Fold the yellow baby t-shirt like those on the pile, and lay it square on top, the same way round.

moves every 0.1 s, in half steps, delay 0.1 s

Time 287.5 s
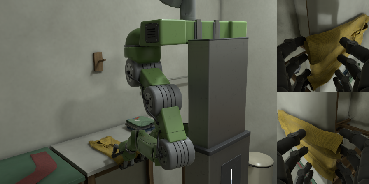C511 R487639565444564553540577449059t519463647i518537646m482537647r482463646e594604560 L470639551462564567460424551059t519537647i518462647m482462647r482537647e522583439

L500500500
hold
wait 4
L499502502
hold
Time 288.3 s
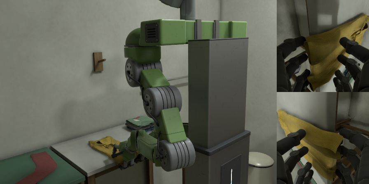C511 R487639565444564553540577449059t519463647i518537646m482537647r482463646e594604560 L470639550462564567460424551059t519537647i518462647m482462647r482537647e523584439

hold
hold
R500502500t500505500i500495500m500495500r500505500 Lt500495500i500506500m500505500r500495500
R500504500 L501502498500498500500i500510500
R500504500500498500500t500505500i500495500m500495500r500505500 Lt500495500i500505500m500505500r500495500
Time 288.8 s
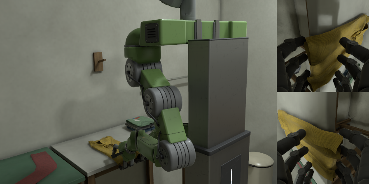C511 R487639565444564553540577449059t519463647i518537646m482537647r482463646e594604560 L470640551462564567460424551059t519537647i518462647m482462647r482537647e523584439

R498504499t500506500i500495500m500495500r500505500 L501504498t500495500i500506500m500505500r500495500
R500504500i500495500m500495500r500505500 Lt500495500m500505500r500495500e493508496
R500504500500498500500t500506498i500491498m500491498r500508498e500498500 L502502501500498500500t500496499i500507498m500506499r500494499e492510494
R500504500t500518494i500474492m500474491r500526492e502498501 L500502500t500487497i500520494m500519495r500481495e490508493
